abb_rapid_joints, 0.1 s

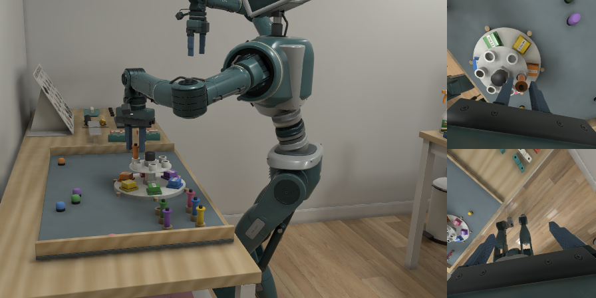R joints 139 42 -109 106 -52 96 -120, 378 -174 389, 0 0 -100, 0 -100 0, 110. L joints 56 77 -57 119 -97 93 -53, 370 351 138, -1 0 -100, 100 -5 -1, 33. Torso joints 400. Base. Camera -329 1688 557, 29 -92 -27, -95 -31 4
T_ROB_R: MoveAbsJ [138.8,42.0,-108.7,105.8,-52.2,95.9,-120.3], vmax, fine, tool0;
T_ROB_R: g_MoveTo 110.0;
T_ROB_L: MoveAbsJ [55.6,76.8,-57.4,118.8,-96.8,92.9,-53.4], vmax, fine, tool0;
T_ROB_L: g_MoveTo 33.5;
Set_torso [400.3];
Set_base [0.0,0.0,0.0];

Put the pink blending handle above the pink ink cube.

T_ROB_L: MoveAbsJ [57.2,77.2,-56.1,119.4,-95.2,95.1,-52.4], vmax, fine, tool0;
Set_base [-0.1,0.1,0.0];
